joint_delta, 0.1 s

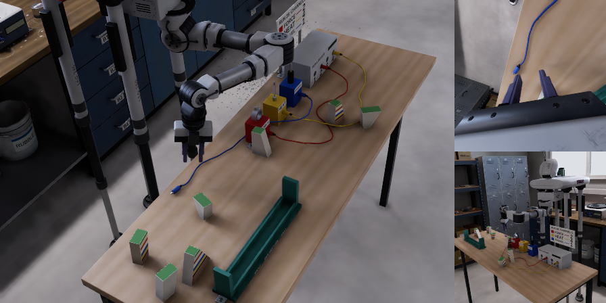R joints -5 91 85 121 87 86 125, 462 -369 110, -6 -14 -99, 87 48 -12, 36. Torso joints 673. Base. Camera 1175 -1479 1296, -35 66 -67, 91 42 -6

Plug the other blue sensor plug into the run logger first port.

R553484532485545473684500 B500500500
